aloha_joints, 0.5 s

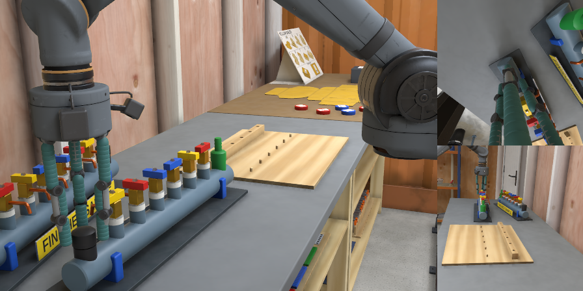R joints -3 -19 40 80 -19 70 -99, 618 168 103, 0 0 -100, 98 20 0, 41. Torso joints 731. Base. Camera 178 684 397, 39 -88 -27, -92 -40 -2
[-0.054, -0.323, 0.699, 1.402, -0.335, 1.219, -1.734, 0.32, 0.731, 0.000, 0.000, 0.000]

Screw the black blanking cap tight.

[-0.054, -0.322, 0.698, 1.404, -0.334, 1.218, -1.729, 0.22, 0.731, 0.000, 0.000, 0.000]
